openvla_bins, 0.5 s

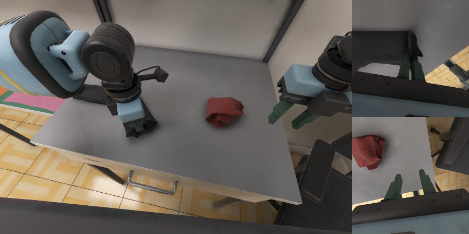R 245 7 323, 0 57 82, 96 23 -15, 40. L -103 22 401, 1 61 79, 33 75 -58, 7. Base. Head 5 55. Camera 501, 0 -57 -82

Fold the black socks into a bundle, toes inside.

128 128 128 128 128 128 93 120 100 124 106 132 121 19 128 128 128 128 128
